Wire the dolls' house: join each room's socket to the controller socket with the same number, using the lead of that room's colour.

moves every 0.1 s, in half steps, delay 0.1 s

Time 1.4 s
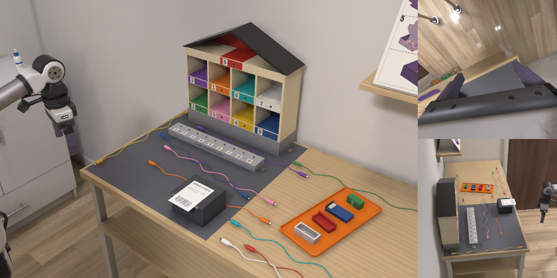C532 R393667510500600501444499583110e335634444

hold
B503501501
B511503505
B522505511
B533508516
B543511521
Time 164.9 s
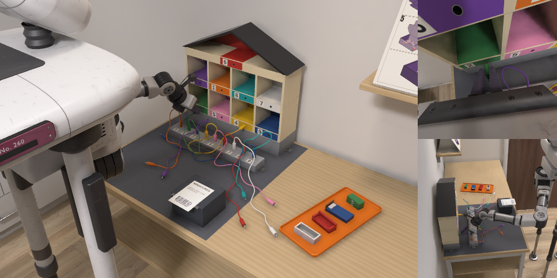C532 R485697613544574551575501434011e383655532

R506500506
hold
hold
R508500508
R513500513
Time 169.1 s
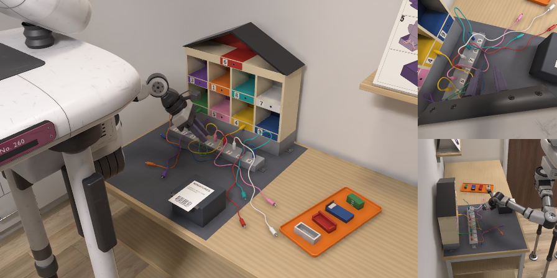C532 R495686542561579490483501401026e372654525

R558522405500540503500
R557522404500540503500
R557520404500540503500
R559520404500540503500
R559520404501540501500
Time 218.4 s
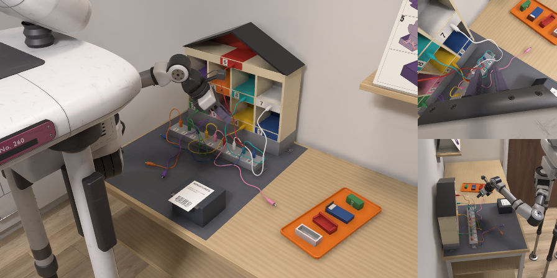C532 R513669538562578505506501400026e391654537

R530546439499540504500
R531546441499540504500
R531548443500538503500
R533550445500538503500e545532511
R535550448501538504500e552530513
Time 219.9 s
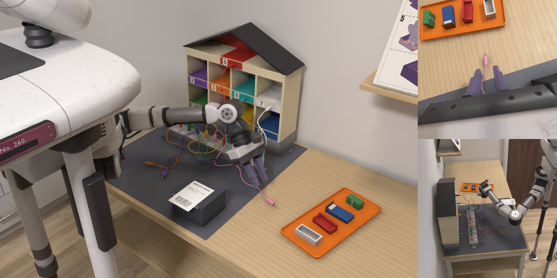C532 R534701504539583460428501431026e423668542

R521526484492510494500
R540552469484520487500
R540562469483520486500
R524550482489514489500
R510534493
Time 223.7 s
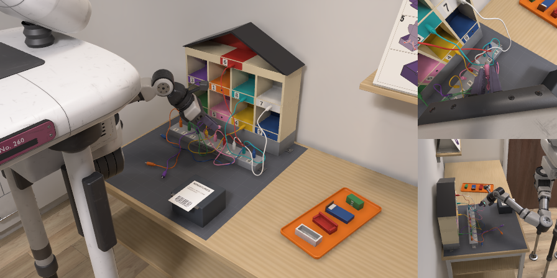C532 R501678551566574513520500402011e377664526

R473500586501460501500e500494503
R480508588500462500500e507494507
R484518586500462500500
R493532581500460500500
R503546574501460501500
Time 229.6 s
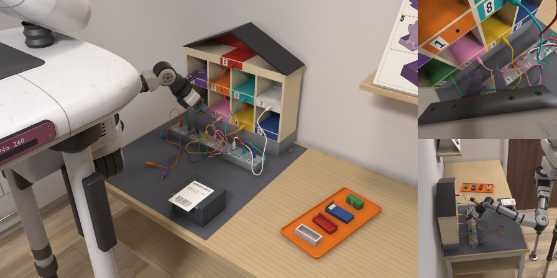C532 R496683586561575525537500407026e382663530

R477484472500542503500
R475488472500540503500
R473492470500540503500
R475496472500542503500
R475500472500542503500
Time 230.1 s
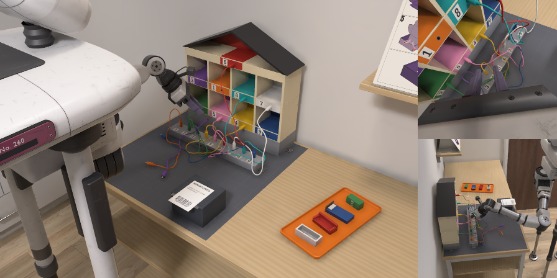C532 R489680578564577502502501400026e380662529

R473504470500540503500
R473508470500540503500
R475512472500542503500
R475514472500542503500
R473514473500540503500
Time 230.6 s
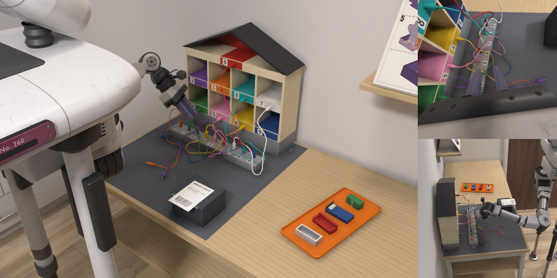C532 R482681571559578479465501406026e380664529

R473516473500540503500
R475518475500540503500
R476520476501542504500
R476522476503542503500
R476522476501540501500
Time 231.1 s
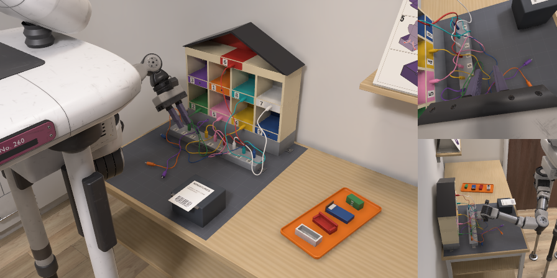C532 R475687564544580459431501428026e383664530

R476522476501540501500e504484507
R475522477503540503500e500466508
R475522477503540503500e499454510
R475524477501542501500e497448508
R476522479501542501500e504458510
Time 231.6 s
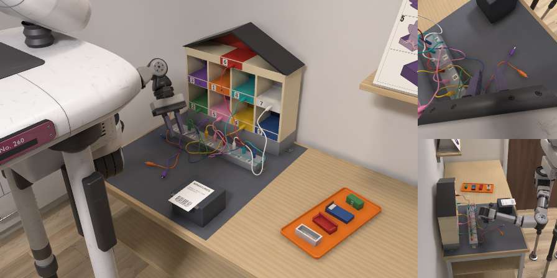C532 R469692559527581448411500454026e383659532

R477522477503540500500e506462508
R476522476504540501500e506452508
R475522477504540501500e503450506
R475522477503540500500e506466506
R477522477503540500500e507470507
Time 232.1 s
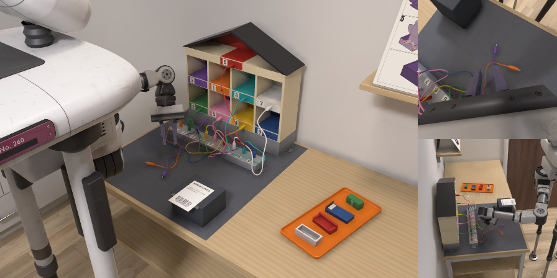C532 R462698553506583444401500489026e384647534

R482518482501532501500e507472504
Re506476503
R497502497500504500500
hold
hold
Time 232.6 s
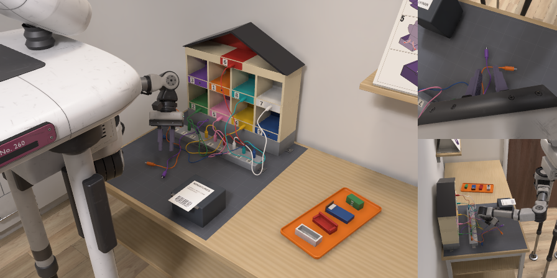C532 R459701550496583445400500507026e385641534

R499518470493498501504
R497536441484496501500
R496544434483494500500
R497542446484494499500
R497538463489496500500
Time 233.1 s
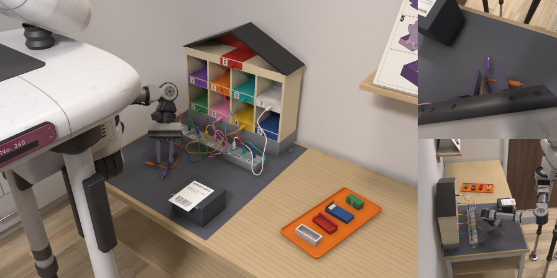C532 R458708539497578437400500504030e382646533

R499532479493498501500
R499524493
R499518499
R500510500
hold
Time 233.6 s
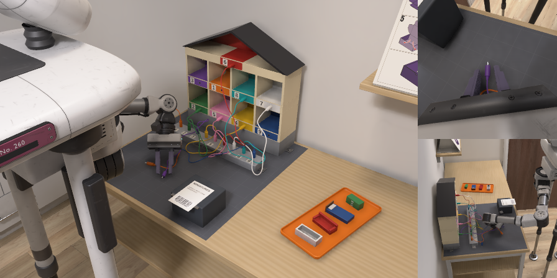C532 R458714535498575434400500503030e381652532

R501502501500500500470
hold
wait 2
R500502500
hold
hold
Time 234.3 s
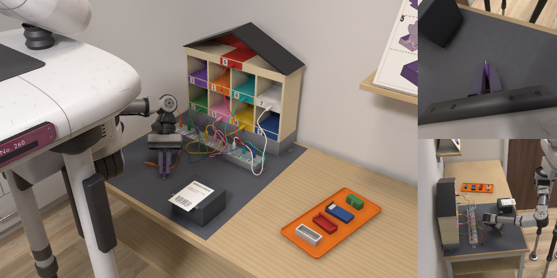C532 R458714536498575434400500503010e382652532

hold
hold
Re496526493
Re496544490
R500500500e500544492
R500480500e499502499
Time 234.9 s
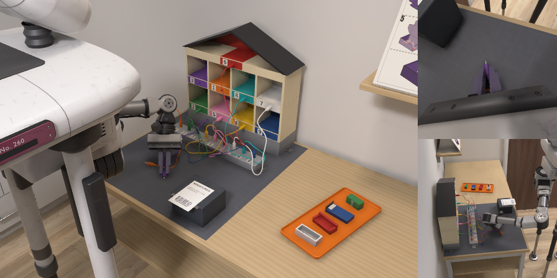C532 R458714536498575434400500503010e381657531

R499458501e494460503
R499446504500486500500e482448496
R500448508499470499500
R501454516499462499500
R503456520500460500500
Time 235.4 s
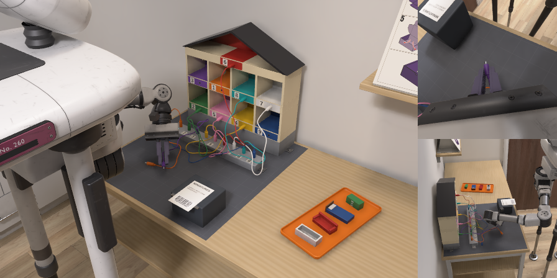C532 R458703537509575434401500486010e376650528

R506460525500460500500
R506462528500460500500
R506464534499460499500
R507468535500460500500
R507470538500460500500
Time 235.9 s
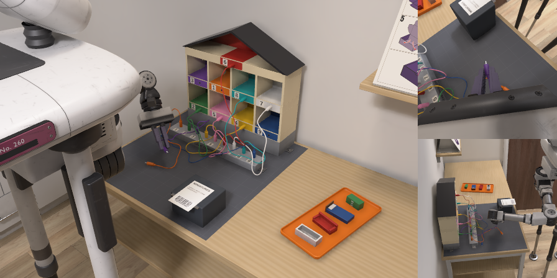C532 R460693545532575442412500452010e370647523

R507472538500460500500e484504484
R506474540499460499500e484506484
R508476540499460499500e486496486
R508478542500460500500e483484486
R508476542500460500500e484480487
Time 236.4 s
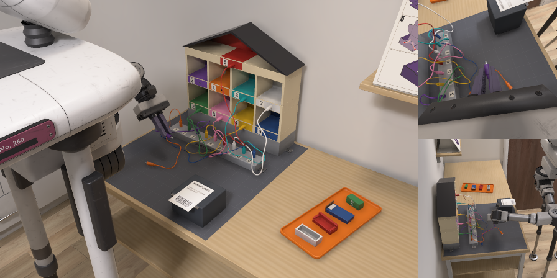C532 R462686555551574457435500424010e365645519

R507478541500460500500e486486486
R508476542501460499500
R510480541501460499500
R508478542500460500500
R507476541500460500500
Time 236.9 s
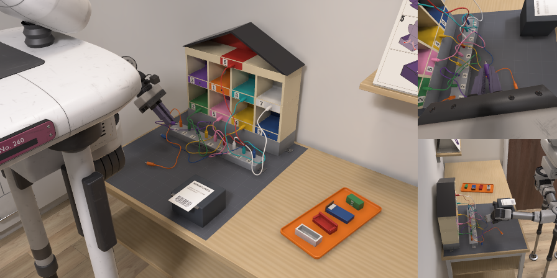C532 R464681565562574475463500407010e363642517

R507476541500460500500
R508478542500460500500
R508478542500460500500
R508478542500460500500
R508478542500460500500
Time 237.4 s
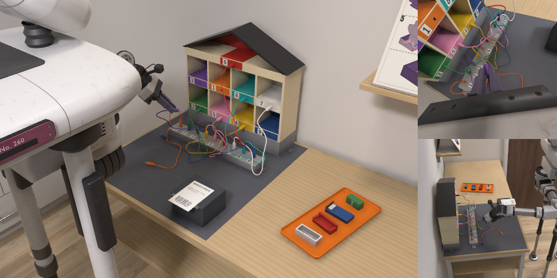C532 R467674577567574501502500400010e361633514

R508480542503460500500
R508480542503460500500e511438494
R508480542500460500500e517434497
R511480542500460500500
R514484542500460500500
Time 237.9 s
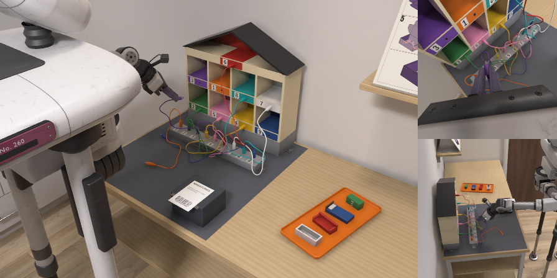C532 R469669588562574525537500407010e365618514

R514484542500460500500e531450509
R516488544500460500500e530470516
R517490545500460500500e531484523
R521496544500458500500e534490528
R523500542501460501500e535500533
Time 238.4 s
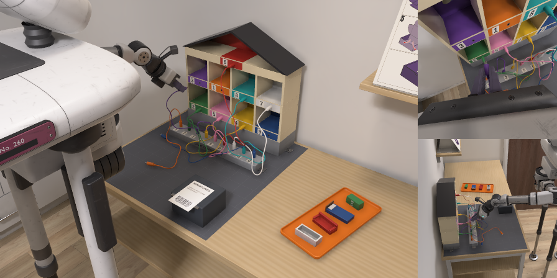C532 R474666599550574545567500426010e374610518

R527508541501472501500e532520538
R527514538500486500500e524540538
R518512524e514532525
Re504516510
hold
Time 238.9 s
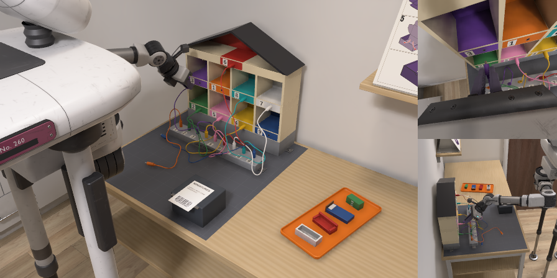C532 R479668607543574551576501435010e379616525

hold
R511504511
R521508521501500499500
R521508521
R514504517
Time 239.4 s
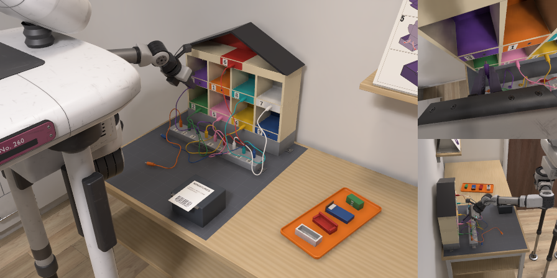C532 R482669609544574552576500435010e381617527

R508498511
R507500510
R506500508
R508500508
R508500508
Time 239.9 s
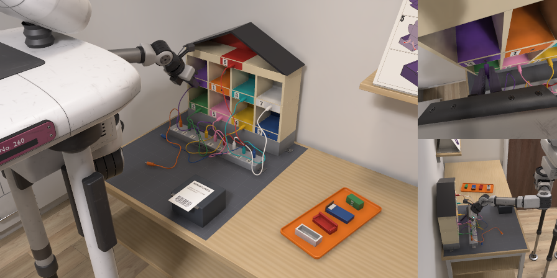C532 R484669612544573552576501435010e385618530

R510500510
hold
hold
R506500506
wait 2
R510500510
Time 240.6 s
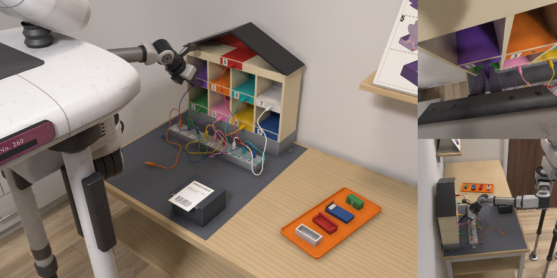C532 R485669613543574551576501435010e386618531

R511500514
R514500517
R517502520
R516502518
hold
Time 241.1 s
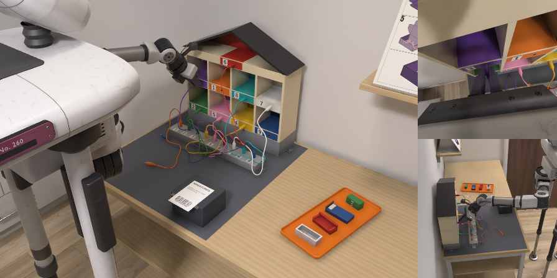C532 R486669614543575551576500435010e388619532

hold
R506500506
R501500499
R500500497
hold
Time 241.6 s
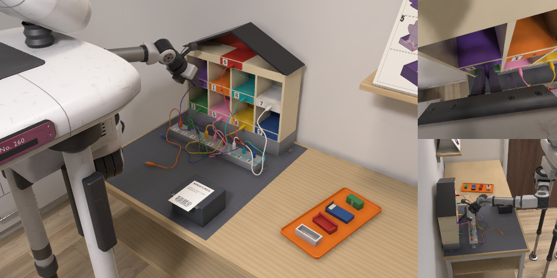C532 R486669614543574552576501435010e387619531

hold
R500500497500500500516
hold
hold
hold
hold
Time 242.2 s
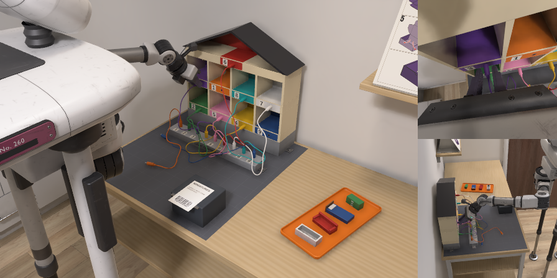C532 R486669614543573552576501436026e386619531

hold
R493488493
R483466480
R470454467500492500500e472472472
R462456456499478501500e468482470
R459466450496466501500e467498476
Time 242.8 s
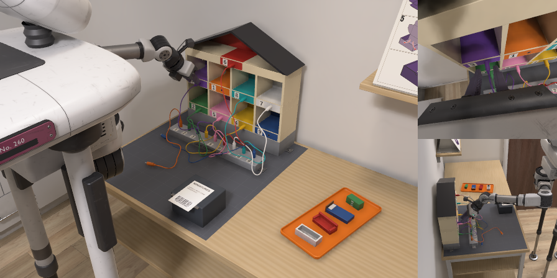C532 R482664610542573553578501437026e383615528

R458474449496462501500e473496479
R458486446496460501500e476500482
R458496443496462501500e482494482
R462508442496462501500e487490484
R465520442496462501500e492504494
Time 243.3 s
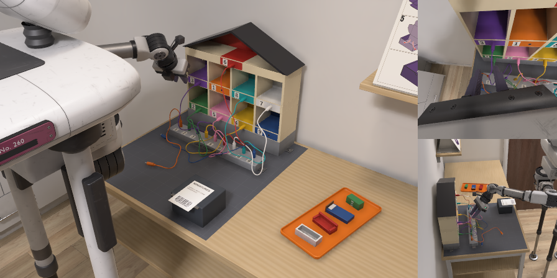C532 R471658596523576561594500465026e376614522

R470530442496460501500e496516504
R475536443496460501500e506508508
R480540443497462500500
R482544445497462500500
R483548446496462501500
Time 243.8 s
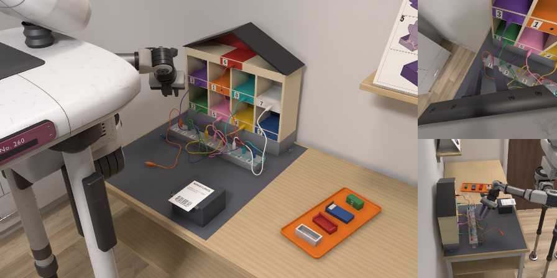C532 R464666582501577564600500499026e375615522

R486548449494462500500
R487550448496462499500
R487550448496462499500
R486548449496462499500
R486548449496462499500e535500521
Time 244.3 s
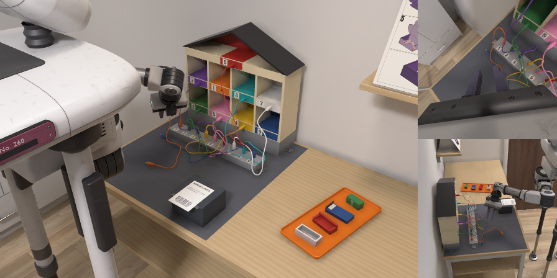C532 R459678568481579558595499532026e382616527

R486550449496462499500e535500521
R487548448497462500500e533514524
R486550446496462499500
R486550449496462499500e524528521
R486548449497462497500e527504516
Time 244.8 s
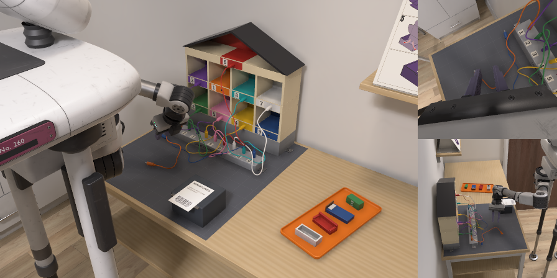C532 R455692554463581544576500565026e390621534

R486548449497462497500e528502514
R489536460499470499500
R496518482
R499504496
hold
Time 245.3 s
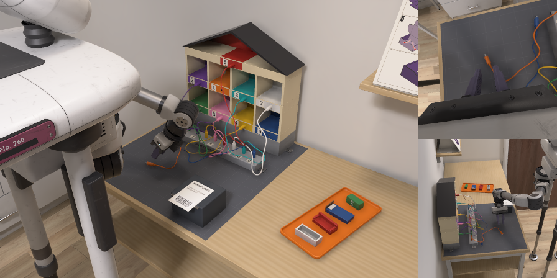C532 R452701545455582534559499581026e394622536

hold
R479528518506494508503
R459554532511490517500
R462560532511490517500
R477548520508492511500
R489534508504496507500
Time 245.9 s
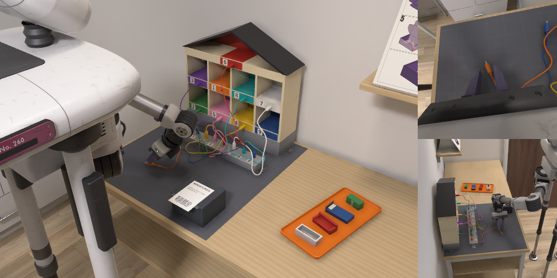C532 R446710550445575536554500584029e398628539

R497524503
R500512500
R500504500
hold
R500504500499500499471
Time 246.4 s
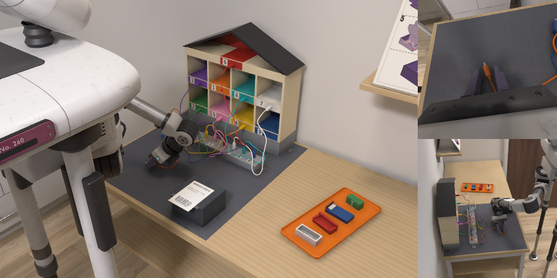C532 R445714551443574536553500585029e399629540

hold
hold
hold
hold
hold
hold
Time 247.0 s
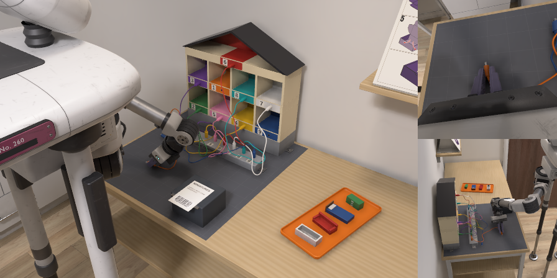C532 R445714551443574536553500585010e399629540

hold
R499480499
R500454497500502500500
R508426497500516500500
R518412496500530500500
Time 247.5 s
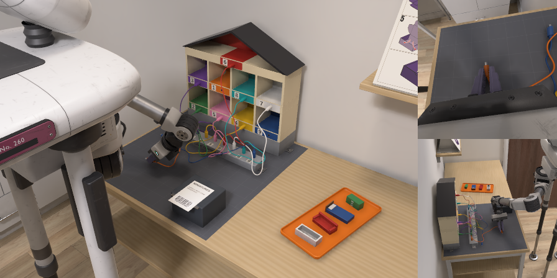C532 R445708551444574537554500584010e398626539

R531408494500538500500
R544414493500538500500
R554420492500540500500
R561424490500540500500
R565426492500540500500
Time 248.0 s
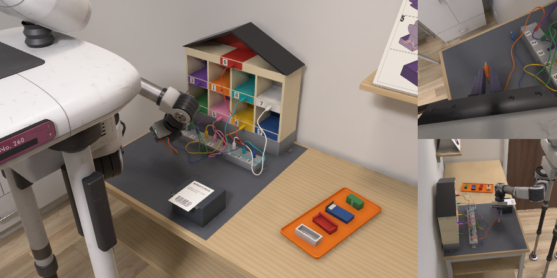C532 R456686548459574553579500561010e397610533

R568428492500538500500
R568430492500540500500e510496499
R568432492500540500500e506516508
R568432492500540500500e507508507
R568430494500538500500
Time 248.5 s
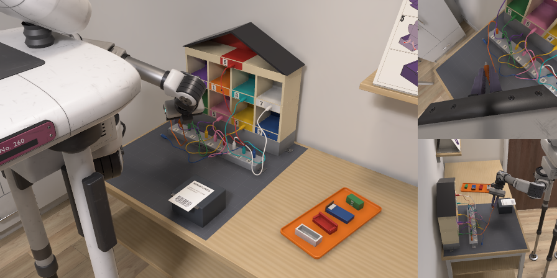C532 R473668545480574564596500529010e399605532

R569430499501538499500
R565438509501540499500
R542462537500540500500
R514492565500540500500
R486522579501540499500
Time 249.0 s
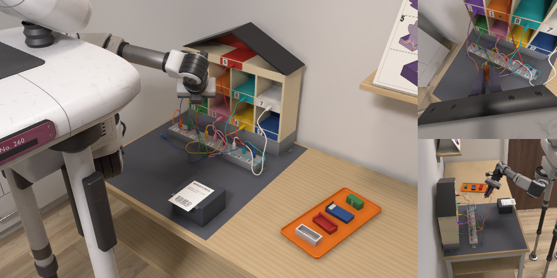C532 R488653549503574567600501494010e399604531

R472540579501540499500
R474546582501540499500
R490540586500540500500
R515530586500540500500
R540520582500540500500
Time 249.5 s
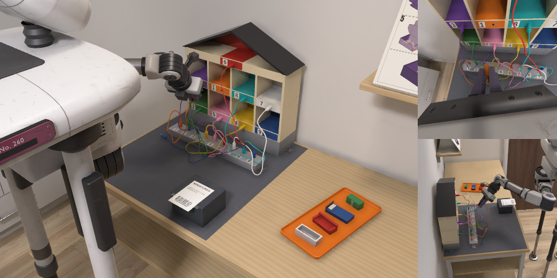C532 R485662571527574561591501459010e379621527

R556518576500540500500
R559520571500536500500
R551522557501524499500
R537522540
R521514521
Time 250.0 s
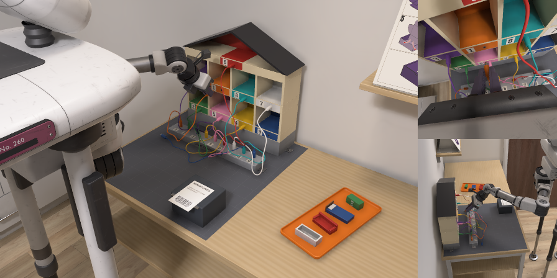C532 R498667588543574552576501435010e384630533

hold
hold
hold
hold
R510504510500502500500
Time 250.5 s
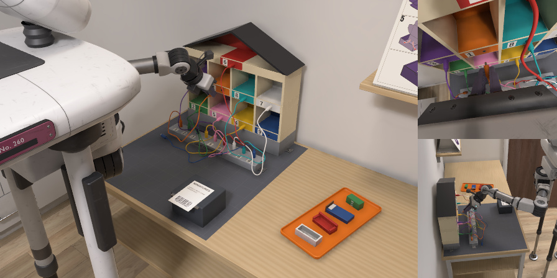C532 R500668590543574552576501435010e387632535

R520508520
R523508523
R516504518
R510500513
R506500508
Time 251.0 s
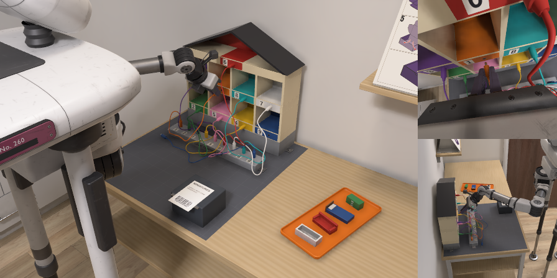C532 R504669595544574551576501435010e392633537

R507500507
R507500510
R508500511
R507500510
R507500507
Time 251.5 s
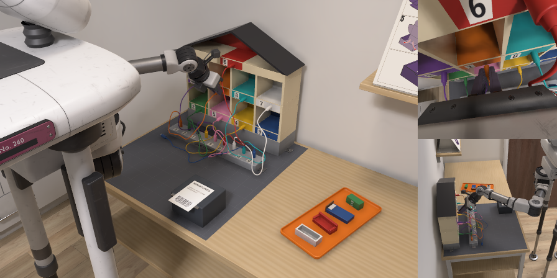C532 R505669597544574551576501435010e394633538

hold
hold
R508502508
R511502514
R514502517
R514502517
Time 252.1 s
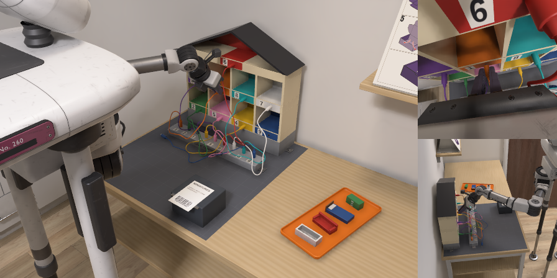C532 R506669597543574551576501435010e395633538

R514502514
hold
R513502516
hold
hold
R506502506
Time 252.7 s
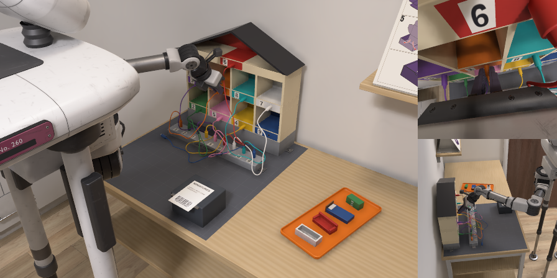C532 R506669598543575550576501435010e396632539

R501500499
R500500497
R500500497
hold
hold
R500500497500500500516
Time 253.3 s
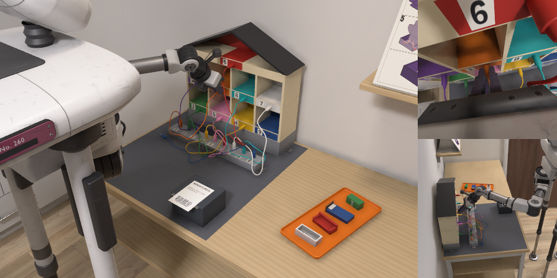C532 R506669598544573552576501435010e395633538

hold
hold
hold
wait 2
R493488493
R483468480
